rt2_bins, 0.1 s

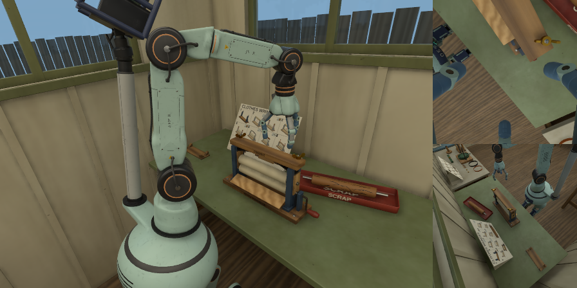R 307 -159 369, 0 0 -100, 42 -91 0, 103, tips 0 -59 147, 52 30 147, -52 30 146. Base. Camera -347 -580 740, 57 68 -45, 74 -67 -8

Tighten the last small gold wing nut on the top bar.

1 128 128 128 128 128 128 70 128 128 128 128 128 128 128 128 128 128 128 128
